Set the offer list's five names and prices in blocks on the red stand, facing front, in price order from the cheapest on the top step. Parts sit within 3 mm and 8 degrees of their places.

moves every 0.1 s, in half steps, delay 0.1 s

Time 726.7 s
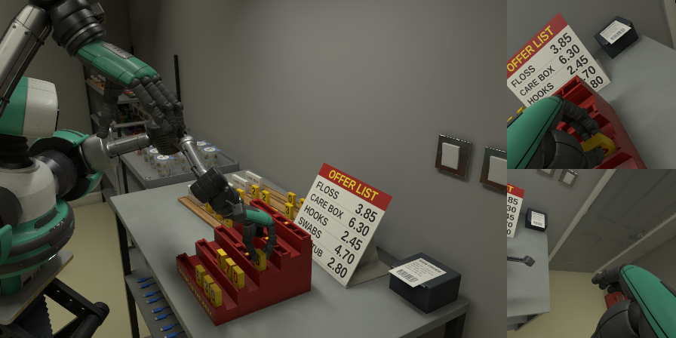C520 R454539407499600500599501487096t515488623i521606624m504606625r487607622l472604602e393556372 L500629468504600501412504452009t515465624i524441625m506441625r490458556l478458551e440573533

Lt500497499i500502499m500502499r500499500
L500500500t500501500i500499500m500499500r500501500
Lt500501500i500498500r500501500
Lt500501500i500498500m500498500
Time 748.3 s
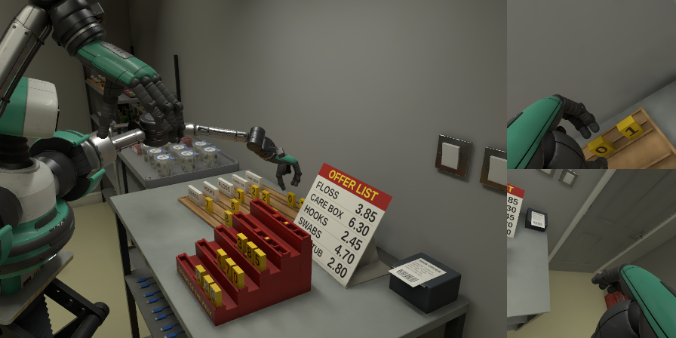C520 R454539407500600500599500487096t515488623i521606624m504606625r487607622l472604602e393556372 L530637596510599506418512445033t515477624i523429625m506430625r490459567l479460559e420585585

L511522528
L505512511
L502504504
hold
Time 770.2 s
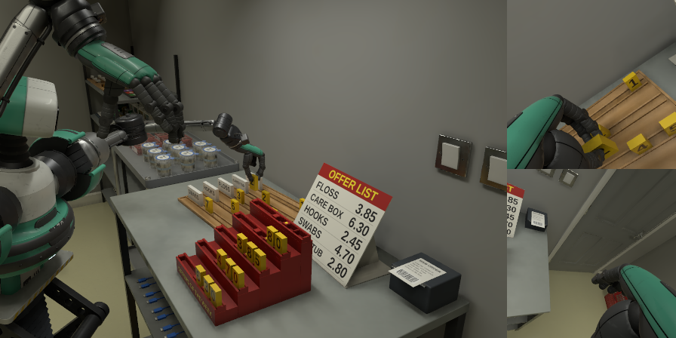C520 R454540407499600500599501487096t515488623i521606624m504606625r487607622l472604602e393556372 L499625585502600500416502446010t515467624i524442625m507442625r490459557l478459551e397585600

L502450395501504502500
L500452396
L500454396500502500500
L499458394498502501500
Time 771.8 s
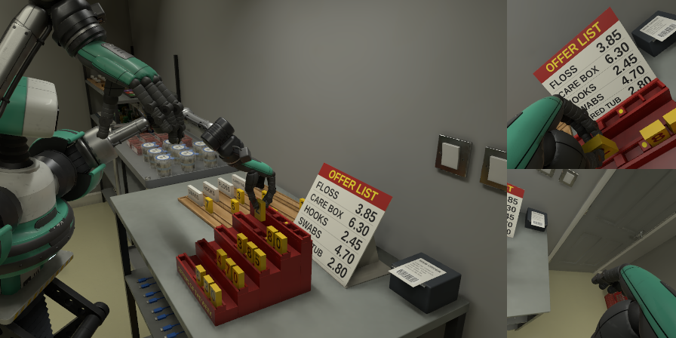C520 R454540407499600500599501487096t515488623i521606624m504606625r487607622l472604602e393556372 L502612497501600500412501452010t515467624i524442625m507442625r489458556l478458551e433566556

L501510488e504500489
L501502497
hold
hold
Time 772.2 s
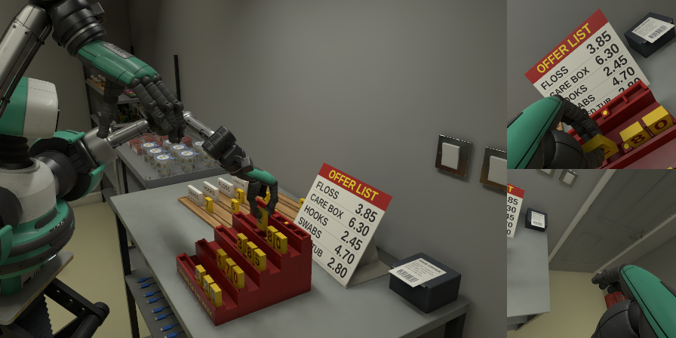C520 R454539407500600500599500487096t515488623i521606624m504606625r487607622l472604602e393556372 L503615495501600500412501452010t515467624i524442625m507442625r489458556l478458551e434566554

L499508498500502500500
L499516498502504499500
L500520500
L500520500
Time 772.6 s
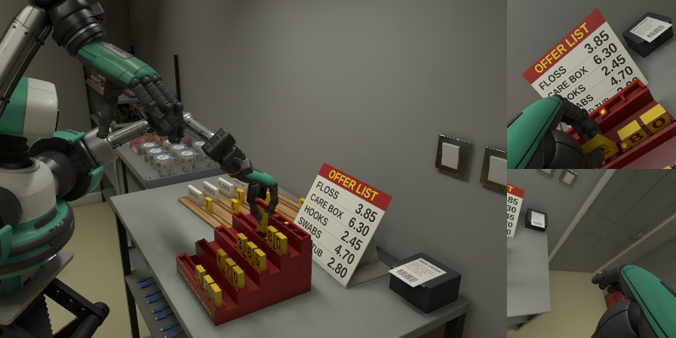C520 R454540407499600500599501487096t515488623i521606624m504606625r487607622l472604602e393556372 L503617494502600500411502454010t515467624i524442625m507442625r489458556l478458551e434567555

L498520501
L498518501
L500514500
L500510500
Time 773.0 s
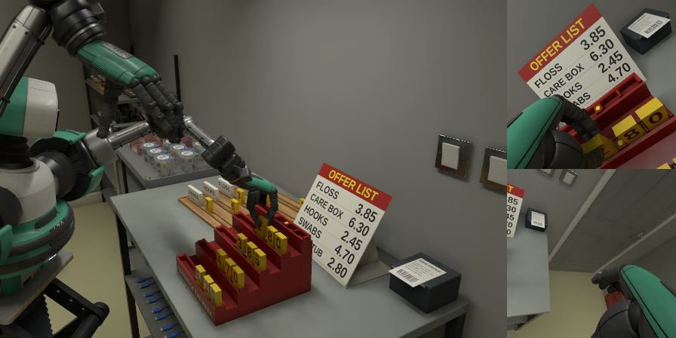C520 R454539407499600500599501487096t515488623i521606624m504606625r487607622l472604602e393556372 L503621494502600500411502454010t515467624i524442625m507442625r489458556l478458551e434568555

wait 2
L500500500
hold
Lt501490497i499505498m499505498r500499500
Lt500497499i500502499m500502499
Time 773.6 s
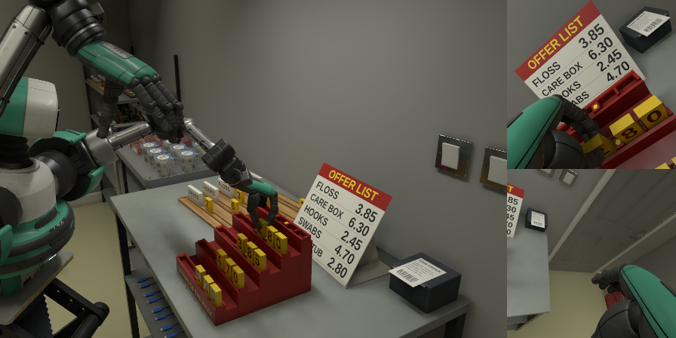C520 R454539407499600500599501487096t515488623i521606624m504606625r487607622l472604602e393556372 L503622494502600500411502454010t515467624i524442625m506442625r490458556l478458551e435569555

L500500500t500501500i500499500m500499500r500501500
Lt500501500i500499500r500501500
Lt500501500i500498500m500498500
Lt500502500i500497500m500497500
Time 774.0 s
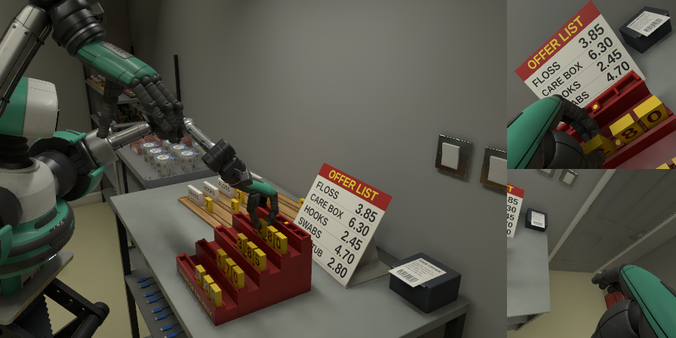C520 R454539407499600500599500487096t515488623i521606624m504606625r487607622l472604602e393556372 L503622494502600500411502454013t515469624i524440625m507441626r490458556l478458551e435569555

L498496501t500506500i500493500m500493500r500500501l500501501
L498486501t500509500i500490500m500490500r500501504
L500472500t500506500l501502505
L501462502r500501507l501501503
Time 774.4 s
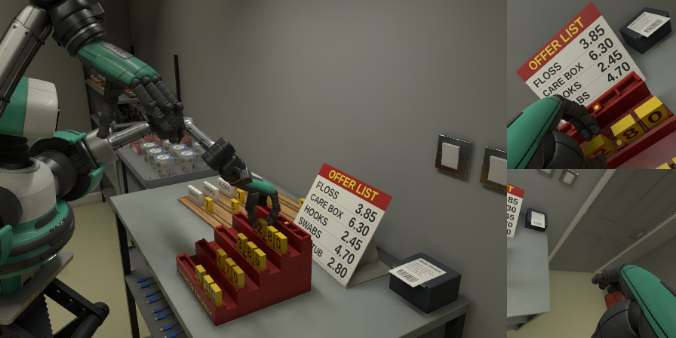C520 R454539407499600500599501487096t515488623i521606624m504606625r487607622l472604602e393556372 L503619494502600500411502454031t515476624i524431625m507431626r490459559l478459553e434568555

L501458506l501501506
L506468522r500500504e490486511
L511482541r500500502l500501504e487490524
L517492565500498500500r500500502
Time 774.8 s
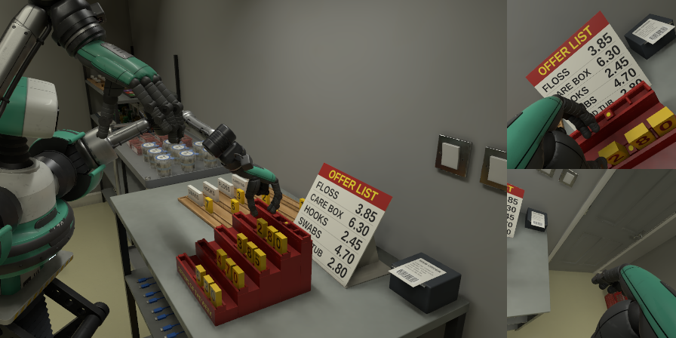C520 R454539407499600500599500487096t515488623i521606624m504606625r487607622l472604602e393556372 L504613499502600500411502454032t515477624i524430625m507430626r490460565l478461559e432566557

L522498585
L526502598500496500500
L527504604500494500500l501500500
L525510605500494500500e476514549
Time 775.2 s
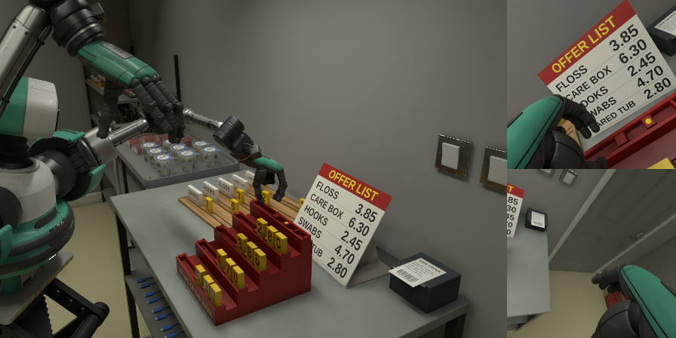C520 R454539407499600500599501487096t515488623i521606624m504606625r487607622l472604602e393556372 L509613518502600500413502451032t515477624i524430625m507430626r490460566l478461560e428569568

L522518604500494500500e474514548
L517530602e472520549
L511542599500496500500e477526544
L507554594500494500500e474530543
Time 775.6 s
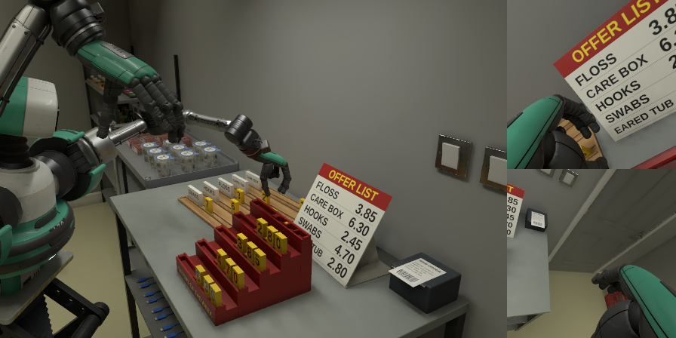C520 R454540407499600500599501487096t515488623i521606624m504606625r487607622l472604602e393556372 L513620539501600500414501448032t515477624i524430625m507430626r490460566l479461560e423573578

L505556590500494500500
L500562590500496500500
L501560588500496500500
L500556580500496500500
